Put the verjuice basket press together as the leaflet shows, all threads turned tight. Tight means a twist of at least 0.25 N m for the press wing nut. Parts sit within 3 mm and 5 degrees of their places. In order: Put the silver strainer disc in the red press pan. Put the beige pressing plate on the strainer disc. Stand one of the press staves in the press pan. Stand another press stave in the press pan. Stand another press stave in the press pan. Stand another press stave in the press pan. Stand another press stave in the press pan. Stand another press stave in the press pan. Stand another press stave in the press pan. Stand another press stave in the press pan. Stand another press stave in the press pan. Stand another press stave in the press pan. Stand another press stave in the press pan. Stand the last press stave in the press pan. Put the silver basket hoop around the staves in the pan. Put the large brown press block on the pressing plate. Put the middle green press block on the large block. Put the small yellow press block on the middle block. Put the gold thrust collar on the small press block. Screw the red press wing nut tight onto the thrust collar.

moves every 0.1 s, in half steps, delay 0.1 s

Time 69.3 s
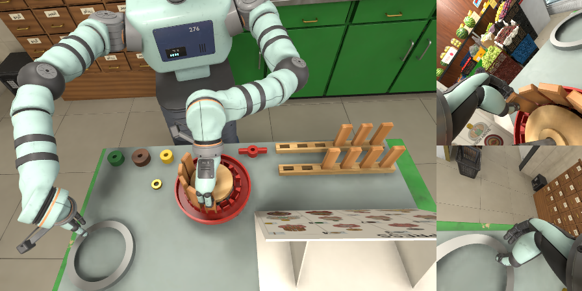C553 R397656305520596479434529569031t513517605i520561605m506561605e391585368 L483634314503600500505500600008t513472605i520451605m506452606e538607386

hold
Lt500494498i499502499m500504498
L500496503t500498500i500501500m500501500
Lt500501500i500499500m500499500
L503494502t500501500i500499500m500498500
L503480502t500502500i500498500m500498500
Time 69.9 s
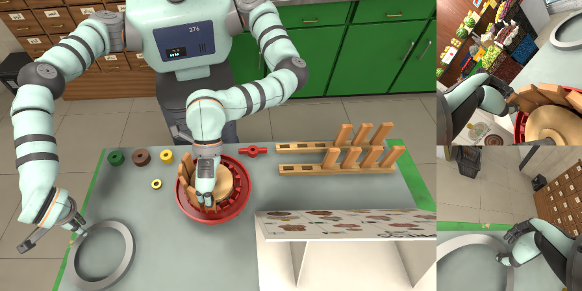C553 R397656305520596479434529569031t513517605i520561605m506561605e391585368 L483634314503600500505500600010t513473605i520451605m506451606e538607386

L505464504t500502500i500497500m500497500
L521446512t500505500i500494500m500493500
L544438522t500506499i500493500m500492499
L576458532t500504499
